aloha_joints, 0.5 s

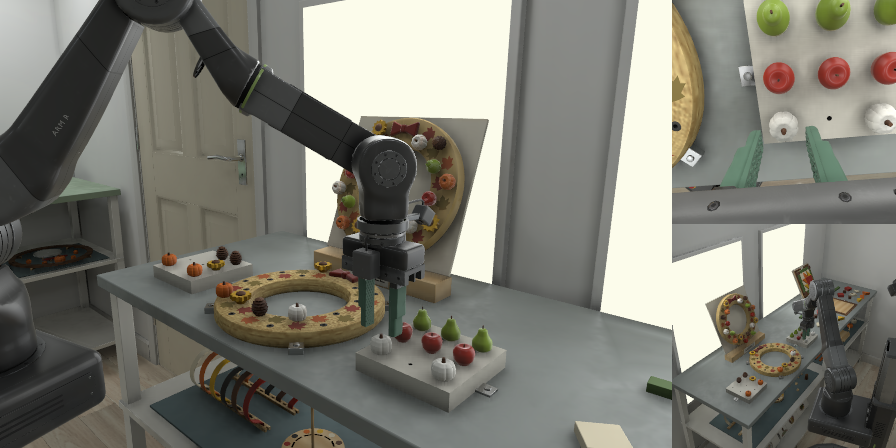R joints 54 48 72 0 59 -40, 348 -502 76, 0 0 -100, -24 -97 0, 40. Torso joints 443. Base. Camera -280 -783 384, 85 48 -23, 49 -87 0
[0.936, 0.844, 1.259, 0.000, 1.034, -0.690, 0.36, 0.443, 0.000, 0.000, 0.000]

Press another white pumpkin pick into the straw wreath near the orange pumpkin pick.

[0.935, 0.874, 1.268, -0.001, 0.994, -0.688, 0.36, 0.443, 0.000, 0.000, 0.000]
